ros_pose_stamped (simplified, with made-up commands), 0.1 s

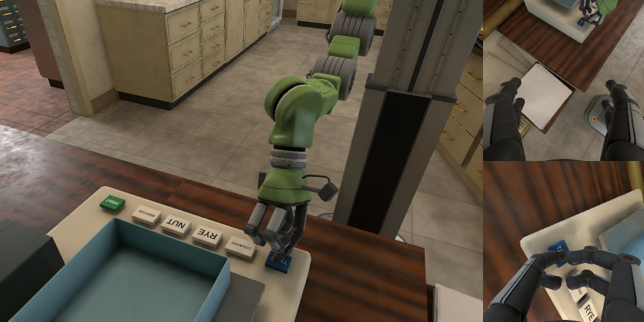R 719 -202 990, 51 13 -85, 82 -37 43, 0, tips 0 3 146, 18 11 108, -18 11 108, -18 -11 108. L 583 141 1170, 33 -44 -83, -82 -57 -2, 126, tips 18 74 147, 18 -74 147, -18 -74 147, -18 74 147. Camera 1081 -131 1449, -75 -30 -59, -38 92 2
right_pose: {position: {x: 0.7194, y: -0.2020, z: 0.9898}, orientation: {x: 0.788, y: 0.552, z: 0.256, w: 0.096}}
right_gripper: {position: 0.0000}
right_thumb: {thumb_x: 0.0004, thumb_y: 0.0026, thumb_z: 0.1455}
right_index: {index_x: 0.0184, index_y: 0.0114, index_z: 0.1083}
right_middle: {middle_x: -0.0184, middle_y: 0.0108, middle_z: 0.1084}
right_ring: {ring_x: -0.0184, ring_y: -0.0108, ring_z: 0.1085}
left_pose: {position: {x: 0.5829, y: 0.1412, z: 1.1697}, orientation: {x: 0.847, y: -0.447, z: 0.261, w: 0.125}}
left_gripper: {position: 0.1261}
left_thumb: {thumb_x: 0.0184, thumb_y: 0.0740, thumb_z: 0.1466}
left_index: {index_x: 0.0184, index_y: -0.0741, index_z: 0.1465}
left_middle: {middle_x: -0.0184, middle_y: -0.0741, middle_z: 0.1465}
left_ring: {ring_x: -0.0184, ring_y: 0.0741, ring_z: 0.1465}

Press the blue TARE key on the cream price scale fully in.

right_pose: {position: {x: 0.7164, y: -0.2017, z: 0.9909}, orientation: {x: 0.789, y: 0.552, z: 0.253, w: 0.093}}
right_gripper: {position: 0.0041}
right_thumb: {thumb_x: -0.0006, thumb_y: -0.0094, thumb_z: 0.1505}
right_index: {index_x: 0.0184, index_y: 0.0113, index_z: 0.1082}
right_middle: {middle_x: -0.0184, middle_y: 0.0111, middle_z: 0.1091}
right_ring: {ring_x: -0.0184, ring_y: -0.0111, ring_z: 0.1091}
left_pose: {position: {x: 0.5831, y: 0.1412, z: 1.1695}, orientation: {x: 0.847, y: -0.447, z: 0.261, w: 0.125}}
